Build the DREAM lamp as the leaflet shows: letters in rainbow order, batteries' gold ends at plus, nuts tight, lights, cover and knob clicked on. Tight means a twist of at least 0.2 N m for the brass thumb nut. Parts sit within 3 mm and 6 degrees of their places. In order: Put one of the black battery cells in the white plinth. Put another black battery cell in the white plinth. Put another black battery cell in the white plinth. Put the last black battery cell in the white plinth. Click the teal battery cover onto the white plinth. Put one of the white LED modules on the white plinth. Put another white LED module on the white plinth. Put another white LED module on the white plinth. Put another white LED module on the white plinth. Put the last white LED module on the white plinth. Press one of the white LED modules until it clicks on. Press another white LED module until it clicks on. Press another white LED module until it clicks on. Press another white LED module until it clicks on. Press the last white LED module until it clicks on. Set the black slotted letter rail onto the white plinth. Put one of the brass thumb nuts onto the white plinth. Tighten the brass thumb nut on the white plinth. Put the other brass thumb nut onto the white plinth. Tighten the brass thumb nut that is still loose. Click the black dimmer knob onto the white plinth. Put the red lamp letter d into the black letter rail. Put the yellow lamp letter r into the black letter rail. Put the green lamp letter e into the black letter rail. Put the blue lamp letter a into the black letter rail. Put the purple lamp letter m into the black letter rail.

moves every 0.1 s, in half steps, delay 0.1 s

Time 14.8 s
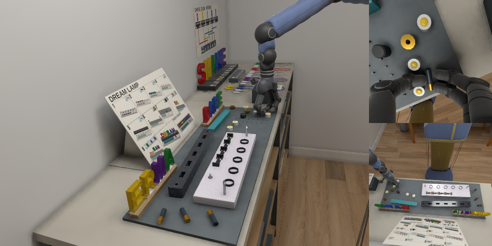C523 R588631565500600500580500560012t500482659i515515660m485516660e676504608

Rt500499500i500495500m500501500
Ri500495500m500501500
Rt500503498i500498499m500497499
Rt500508496i500497497m500493497
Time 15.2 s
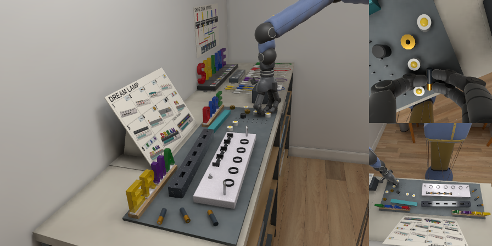C523 R588631566500600500580500560009t500481659i515511660m485515660e676504608

Rt500511494i500496496m500492496
Rt500509495
Ri500493497m500493497
Rt500509496
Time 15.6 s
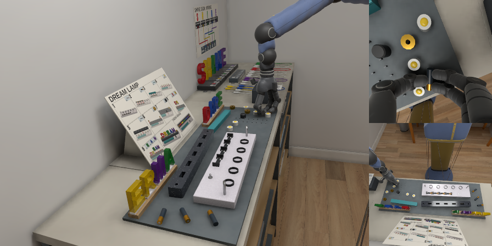C523 R588631566500600500580500560006t500484658i515512660m485513660e676504608

hold
R501494498i500493496
R501480498
R499460496
R496428491500502500500
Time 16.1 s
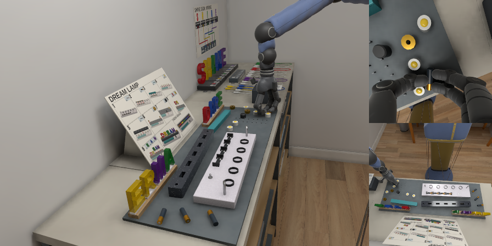C523 R587629566500600500580500560006t500484659i515512660m485513660e678503608

R492400485500506500500
R481386472500512500500e491460495
R468386458501516498500
R453400437501524498500
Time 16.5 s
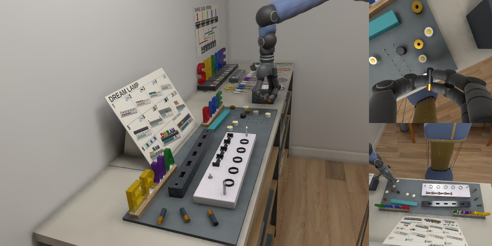C523 R585608561499600500583501555006t500484659i515512660m485513660e676495607

R441420421501530498500
R433444408501536498500e387448487
R428464403501540498500e378456482
R425484398500540500500e372466474
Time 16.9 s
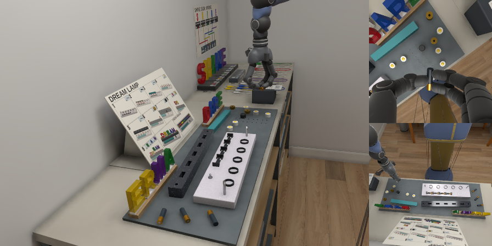C523 R572593545500600500594500534006t500484659i515512660m485513660e652484604

R426502396498540499500e373482470
R426516396498540501500e373492464
R427526398499540502500e373502458
R430538401499540502500e378514455
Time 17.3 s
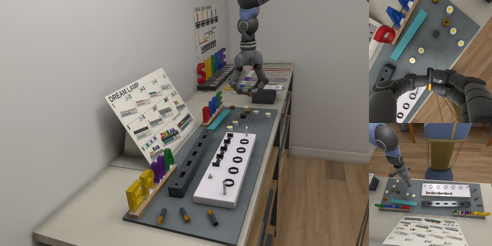C523 R555595524500600500600500505006t500484659i515512660m485513660e622480596

R432546404498540501500e386526453
R435552409498536501500e393536451
R439558416499534502500e402544451
R449560429499528502500e420546459
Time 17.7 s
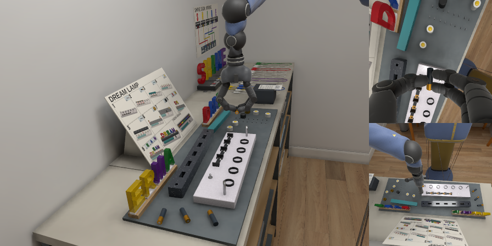C523 R540605504501600500597499477006t500484659i515512660m485513660e596486583

R465558448499520502500e446544472
R481544472499512502500
R493528490
R501514496
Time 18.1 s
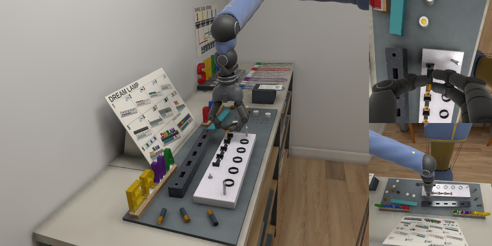C523 R533617495501600500594499465006t500484659i515512660m485513660e587493578

R501506498
R501500498
hold
hold
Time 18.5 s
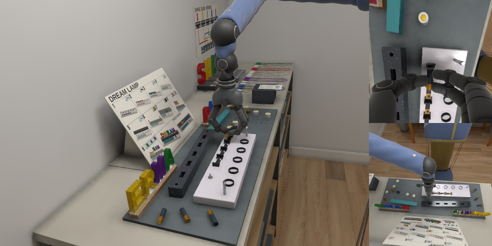C523 R533618495500600500594500465006t500484659i515512660m485513660e587494578

hold
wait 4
R502498499
hold
hold
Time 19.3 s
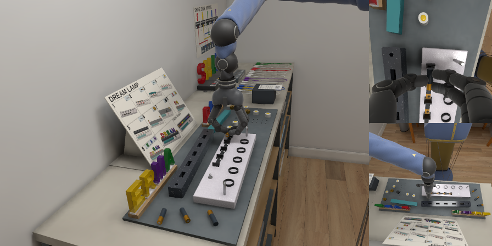C523 R533618495500600500594500465006t500484659i515512660m485513660e587494578

hold
R501500496495502503500t500508496i500492495
R501500496488502505500
R501502496486502504500
R502502499486504504500
